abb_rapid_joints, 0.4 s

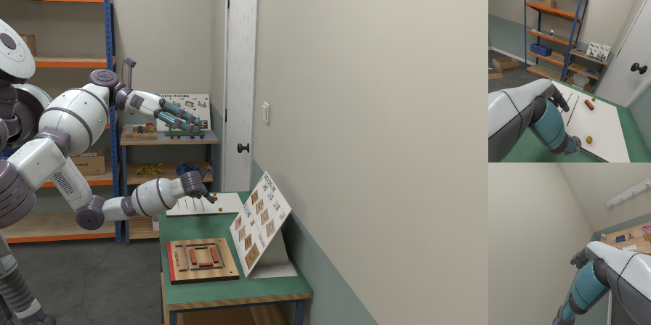R joints 104 54 -61 129 -147 102 -36, 701 -213 1436, 83 35 -43, 39 -92 2, 119, tips 21 -14 152, 30 130 154, 6 130 155. L joints 36 13 -1 95 -46 -108 132, 678 514 915, 49 52 -70, 74 -68 1, 42, tips 21 -15 153, 21 -100 155, 9 -54 92. Torso joints 523. Base. Camera 887 -1532 1729, -2 95 -30, 100 3 3
T_ROB_R: MoveAbsJ [103.7,53.7,-60.7,129.4,-147.1,101.9,-36.3], vmax, fine, tool0;
T_ROB_R: g_MoveTo 119.0;
T_ROB_R: Set_thumb [21.3,-13.6,151.9];
T_ROB_R: Set_index [29.9,129.6,153.6];
T_ROB_R: Set_middle [5.8,130.2,154.5];
T_ROB_L: MoveAbsJ [36.0,12.7,-0.9,95.0,-46.4,-108.0,132.3], vmax, fine, tool0;
T_ROB_L: g_MoveTo 41.5;
T_ROB_L: Set_thumb [21.2,-15.2,153.0];
T_ROB_L: Set_index [21.2,-100.2,154.6];
T_ROB_L: Set_middle [8.8,-54.2,92.4];
Set_torso [523.4];
Set_base [0.0,0.0,0.0];

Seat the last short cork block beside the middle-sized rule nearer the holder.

T_ROB_R: MoveAbsJ [103.8,53.7,-60.6,129.4,-147.0,102.0,-36.3], vmax, fine, tool0;
T_ROB_R: Set_thumb [21.2,-13.5,151.9];
T_ROB_L: MoveAbsJ [39.6,13.1,7.9,86.1,-49.6,-102.8,134.5], vmax, fine, tool0;
T_ROB_L: g_MoveTo 41.2;
T_ROB_L: Set_thumb [21.1,-15.5,153.0];
T_ROB_L: Set_index [21.2,-99.6,154.6];
T_ROB_L: Set_middle [8.8,-54.7,91.9];
